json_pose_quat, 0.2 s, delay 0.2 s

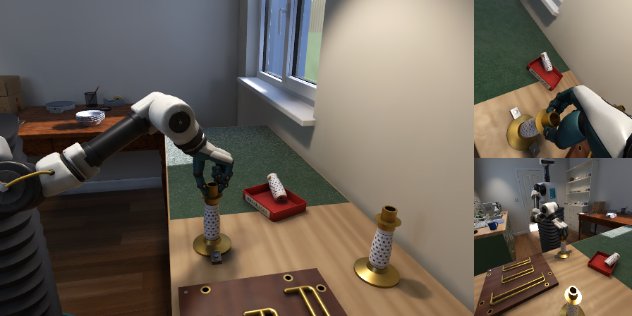R 542 -366 166, 0 0 -100, 98 19 0, 22, tips 14 29 124, 24 66 125, 6 66 125, -10 41 58, -21 40 53. Base. Camera 240 -1007 526, 47 80 -37, 87 -49 2
{"arm": {"position": [0.542, -0.366, 0.166], "rotation": [0.001, -0.636, -0.772, -0.001], "gripper": 0.022, "thumb": [0.014, 0.029, 0.124], "index": [0.024, 0.066, 0.125], "middle": [0.006, 0.066, 0.125], "ring": [-0.010, 0.041, 0.058], "little": [-0.021, 0.040, 0.053]}, "base": [0.000, 0.000, 0.000]}

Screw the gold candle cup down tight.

{"arm": {"position": [0.543, -0.365, 0.166], "rotation": [-0.001, -0.909, -0.417, -0.001], "gripper": 0.007, "thumb": [0.017, 0.042, 0.120], "index": [0.023, 0.058, 0.123], "middle": [0.006, 0.057, 0.123], "ring": [-0.011, 0.042, 0.056], "little": [-0.021, 0.042, 0.051]}}
